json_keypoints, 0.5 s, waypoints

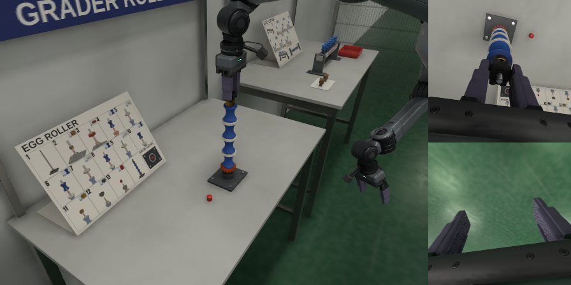R 84 63 640, -40 -8 -91, 69 -69 -24, 94. L 607 300 1073, 0 0 -100, 18 98 0, 32. Base. Camera 337 1112 1450, 31 -78 -55, -93 -37 0
{"right": {"points": [132.1, 72.2, 749.6, 45.3, 101.9, 653.5, 123.5, 23.6, 626.3]}, "left": {"points": [607.0, 300.0, 1193.2, 611.3, 325.6, 1073.3, 602.2, 274.6, 1073.2]}, "base": [0.0, 0.0, 0.000]}

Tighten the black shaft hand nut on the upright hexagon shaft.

{"right": {"points": [131.9, 71.9, 749.6, 45.1, 101.6, 653.5, 123.3, 23.3, 626.3]}, "left": {"points": [606.7, 299.5, 1193.1, 629.9, 308.0, 1073.2, 583.5, 292.0, 1073.1]}}
